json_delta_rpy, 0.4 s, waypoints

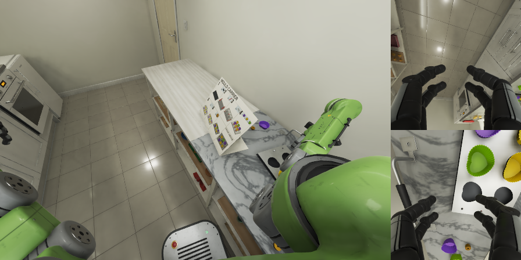R 318 -678 108, 1 -1 -100, -19 98 -1, 72, tips 18 -44 147, 18 44 146, -18 44 147, -18 -44 147. L 555 564 325, 27 21 -94, -47 88 6, 38, tips 18 27 146, 18 -27 147, -18 -26 146, -18 26 146. Base. Head -17 49. Camera 108 -23 685, 63 -19 -76, -29 -96 0

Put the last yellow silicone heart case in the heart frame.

{"right": {"position": {"x": -129.8, "y": -84.9, "z": -21.0}, "rotation": {"roll": 0.4, "pitch": 0.5, "yaw": -0.5}, "index": {"index_x": 0.0, "index_y": 0.3, "index_z": 0.0}, "middle": {"middle_x": 0.0, "middle_y": 0.5, "middle_z": 0.0}, "ring": {"ring_x": 0.0, "ring_y": -0.3, "ring_z": 0.0}}, "left": {"position": {"x": -0.4, "y": -0.5, "z": 0.3}, "thumb": {"thumb_x": 0.0, "thumb_y": 0.2, "thumb_z": 0.1}, "index": {"index_x": 0.0, "index_y": 0.4, "index_z": -0.7}, "middle": {"middle_x": 0.0, "middle_y": -0.3, "middle_z": 0.1}, "ring": {"ring_x": 0.0, "ring_y": 0.3, "ring_z": -0.1}}}
